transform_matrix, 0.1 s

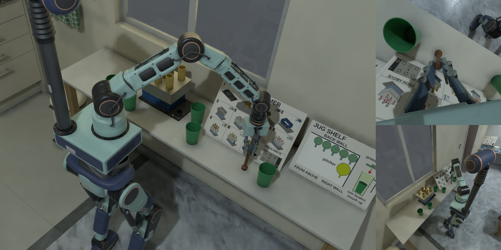R 375 -470 115, -1 0 -100, -64 76 0, 18. Base. Camera -737 -800 1308, 63 37 -69, 55 -83 6
matrix: -0.764 -0.645 -0.005 0.375 -0.645 0.764 0.002 -0.470 0.003 0.005 -1.000 0.115; gripper: 0.018
base: 0.000 0.000 0.000

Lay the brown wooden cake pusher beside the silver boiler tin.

matrix: -0.759 -0.651 -0.005 0.377 -0.651 0.759 0.002 -0.464 0.003 0.005 -1.000 0.137; gripper: 0.001
